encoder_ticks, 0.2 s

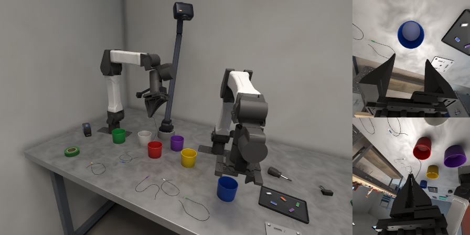R joints 78 -2 93 69 113 4, 184 -25 195, 45 23 -86, -86 38 -35, 3. L joints -9 22 79 77 89 -9, 393 357 114, 3 -1 -100, 0 100 -1, 75. Camera 919 284 507, -90 -23 -37, -27 96 6
2935,2022,3101,2837,3335,2088,3,1948,2304,2944,2923,3065,1946,75

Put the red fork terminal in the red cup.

2924,2022,3126,2837,3328,2174,0,1948,2304,2944,2923,3065,1946,75
